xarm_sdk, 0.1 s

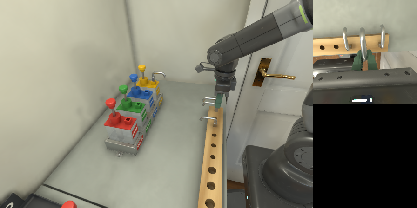R 300 -184 106, 1 0 -100, 3 -100 0, 11. Base. Camera 342 376 516, 29 -74 -61, -95 -32 -7
arm.set_servo_cartesian([300.0, -183.7, 105.6, 180.0, -0.4, 1.5])
arm.set_gripper_position(82)
base.move(0.0, 0.0, 0.0)

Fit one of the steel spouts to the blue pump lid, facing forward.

arm.set_servo_cartesian([320.4, -182.0, 144.0, 179.9, -0.2, 14.2])
arm.set_gripper_position(0)
base.move(0.0, 0.1, 0.0)
